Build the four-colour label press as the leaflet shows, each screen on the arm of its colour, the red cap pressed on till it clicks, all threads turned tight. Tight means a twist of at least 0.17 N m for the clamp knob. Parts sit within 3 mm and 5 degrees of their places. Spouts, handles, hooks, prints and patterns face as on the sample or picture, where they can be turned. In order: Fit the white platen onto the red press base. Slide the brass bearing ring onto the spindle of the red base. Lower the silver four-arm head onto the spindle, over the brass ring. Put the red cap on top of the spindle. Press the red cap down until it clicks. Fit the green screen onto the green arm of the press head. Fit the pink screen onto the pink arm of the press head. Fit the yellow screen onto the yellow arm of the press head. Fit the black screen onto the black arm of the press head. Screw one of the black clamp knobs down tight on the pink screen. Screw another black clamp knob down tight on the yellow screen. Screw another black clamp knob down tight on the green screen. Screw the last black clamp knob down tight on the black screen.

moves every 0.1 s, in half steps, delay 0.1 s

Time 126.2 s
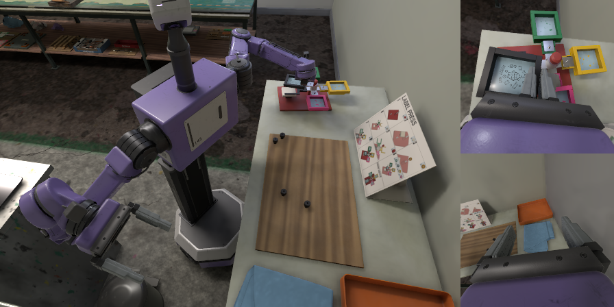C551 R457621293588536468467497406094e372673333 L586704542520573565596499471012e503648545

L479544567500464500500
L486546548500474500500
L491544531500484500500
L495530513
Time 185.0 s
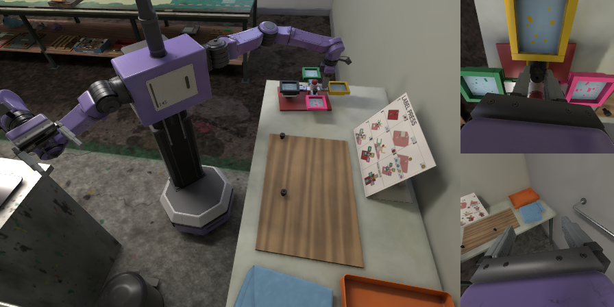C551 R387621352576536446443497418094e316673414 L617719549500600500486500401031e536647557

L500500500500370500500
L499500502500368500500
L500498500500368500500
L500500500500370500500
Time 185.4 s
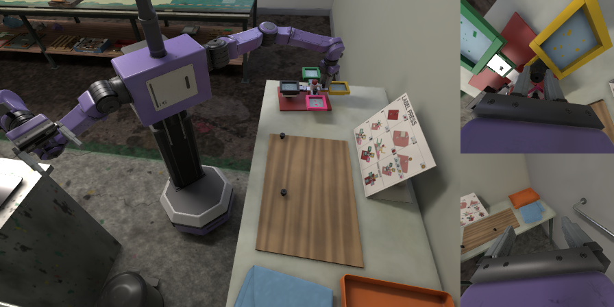C551 R387621352576536446443497418094e316673414 L617719549500600500561500421031e535648557

L500500500500370500500
L500500500500370500500
L498498499500370500500e499496504
L498500499500394500500
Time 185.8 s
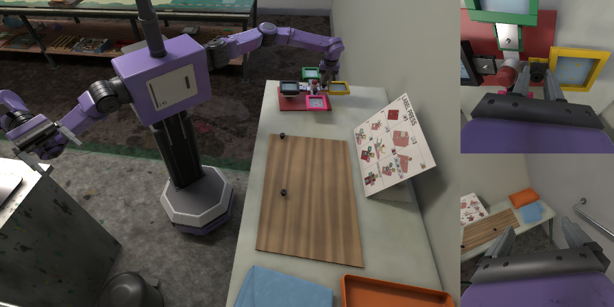C551 R387621352576536446443497418094e316673414 L617719549500600500599500488031e535649558

L498500499500436500500
L500500500
L500498500500494500500
L500500500500498500490
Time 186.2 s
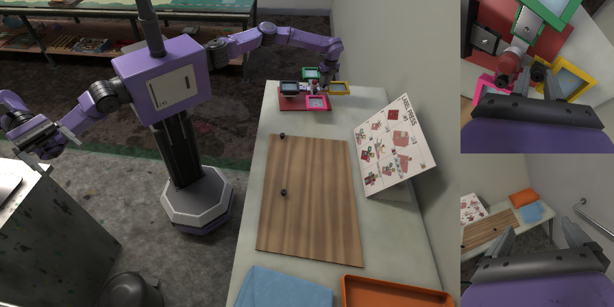C551 R387621352576536446443497418094e316673414 L617719549500600500597500526031e535648558

L500500500
hold
L500500500500502500494
L500500500500524500500
L502500501500566500500
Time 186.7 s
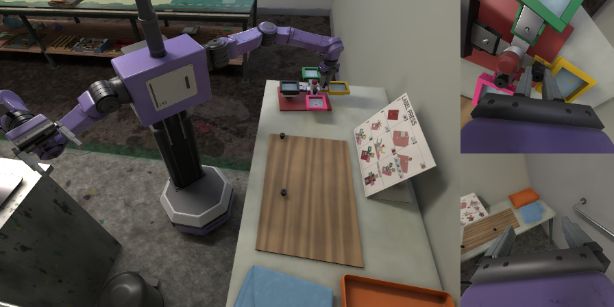C551 R387621352576536446443497418094e316673414 L617719549500600500596500526024e535648558

L502500501500604500500
L502500501500624500500
L502500501500630500500
L502500501500630500500
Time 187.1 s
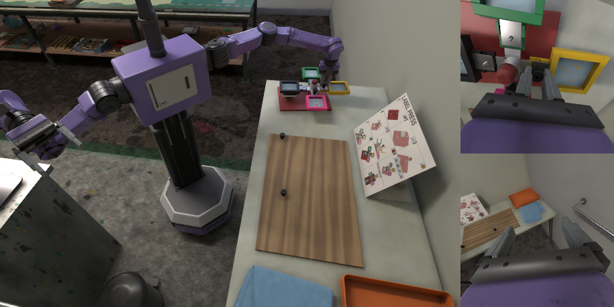C551 R387621352576536446443497418094e316673414 L617719549500600500597500476024e535648558

L502500501500630500500
L502500501500630500500
L503500499500632500500
L503500499501632498500
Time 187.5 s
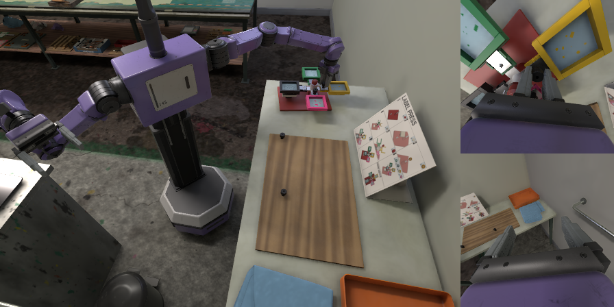C551 R387621352576536446443497418094e316673414 L617719549500600499551500414024e535648557

L503500499501632498500
L503500499501630498500
L503500499500630500500
L503500499500630500500
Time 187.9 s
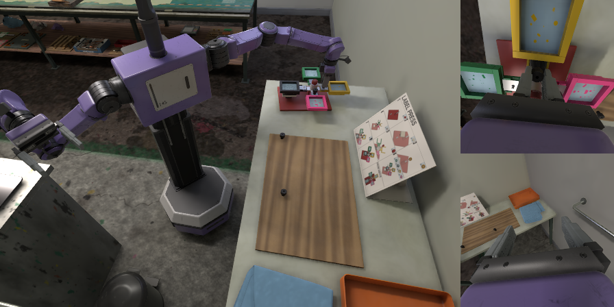C551 R387621352576536446443497418094e316673414 L617719549500600500474500403024e535648557

L503500499500632500500
L501500498500632500500e499492502
L501500498498632499500
L501500498498630499500
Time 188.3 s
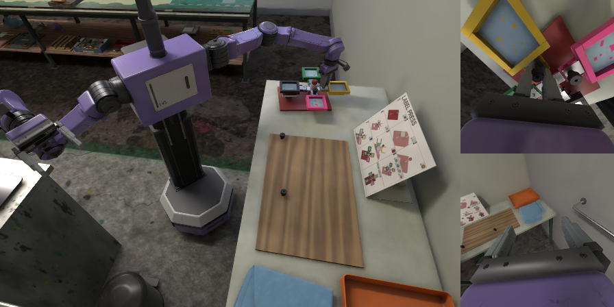C551 R387621352576536446443497418094e316673414 L617719549500600500413500450024e536647557

L501500498500630500500
L500500500500630500500
L500498500500630500500
L500498500500630500500
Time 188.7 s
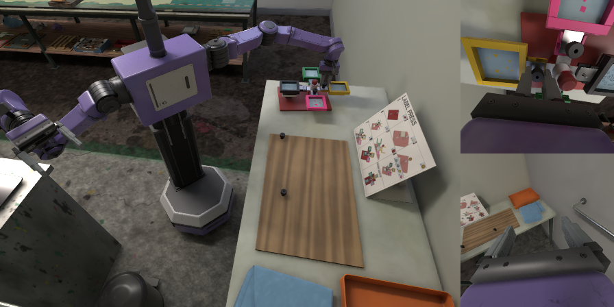C551 R387621352576536446443497418094e316673414 L617719549500600500404500527024e535647557

L500498500500608500500
L500498500500566500500
hold
hold
